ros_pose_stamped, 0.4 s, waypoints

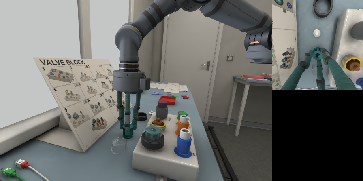R 640 129 35, -1 0 -100, -70 -72 0, 35. Camera 496 542 269, 27 -94 -22, -96 -28 3
pose: {position: {x: 0.6402, y: 0.1294, z: 0.0350}, orientation: {x: 0.927, y: -0.375, z: -0.003, w: 0.001}}
gripper: {position: 0.0353}

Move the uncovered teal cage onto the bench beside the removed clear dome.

pose: {position: {x: 0.6398, y: 0.1291, z: 0.0328}, orientation: {x: 0.929, y: -0.369, z: -0.004, w: 0.001}}
gripper: {position: 0.0498}
